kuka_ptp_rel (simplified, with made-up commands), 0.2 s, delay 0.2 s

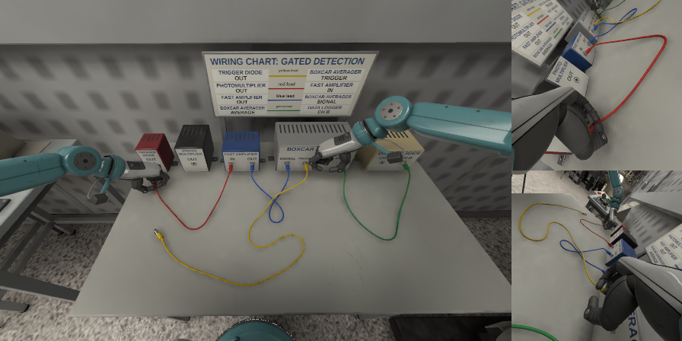R joints 99 47 -106 82 125 -50 -62, 549 -206 75, 0 0 -100, 16 99 0, 8, tips 18 31 107, 18 63 108, 7 43 74. L joints 89 63 -105 91 104 -30 -40, 537 317 5, 8 6 -100, -59 81 0, 0, tips 18 -36 106, 19 -54 107, 7 -43 69. Torso joints 246. Base. Head 0 49. Camera 171 0 517, 65 0 -76, 0 -100 0

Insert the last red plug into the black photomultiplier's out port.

L: PTP_REL {A1 3.00, A2 0.76, A3 -0.29, A4 3.21, A5 -2.67, A6 -1.83, A7 4.63}
